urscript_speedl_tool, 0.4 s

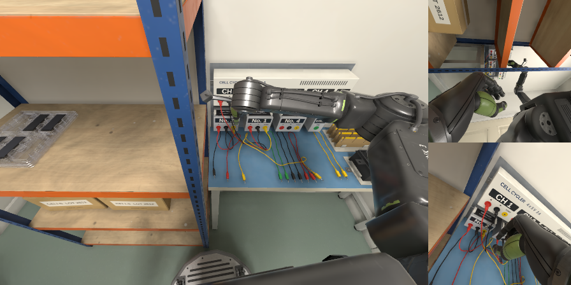R 83 390 461, 2 99 15, 18 -15 97, 5, tips 15 33 125, 15 61 125, 6 45 76, -10 40 66, -21 39 60. L -217 561 -60, 75 -66 5, -7 -15 -99, 10, tips 15 -34 125, 21 -59 126, 4 -59 126, -13 -60 122, -28 -62 109. Base. Head -9 49. Camera 609, 0 75 66, 100 0 0

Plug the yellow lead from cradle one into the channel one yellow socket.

speedl(in_tool([-0.054, -0.101, 0.062, 0.69, 0.54, -1.05]), a=5) # right
rq_move(236) # right
set_thumb([0.000, 0.000, 0.000]) # right
set_index([0.000, 0.000, 0.000]) # right
set_middle([0.000, -0.002, -0.003]) # right
set_ring([0.000, 0.000, 0.000]) # right
set_little([0.000, 0.000, 0.000]) # right
speedl(in_tool([-0.001, 0.001, 0.002, 0.00, 0.00, 0.00]), a=5) # left
rq_move(229) # left
set_thumb([0.000, 0.000, 0.000]) # left
set_index([0.000, 0.000, 0.000]) # left
set_middle([0.000, 0.000, 0.000]) # left
set_ring([0.000, 0.000, 0.000]) # left
set_little([0.000, 0.000, 0.000]) # left
set_base([0.000, 0.000, 0.000])
set_head([0.00, 0.00])
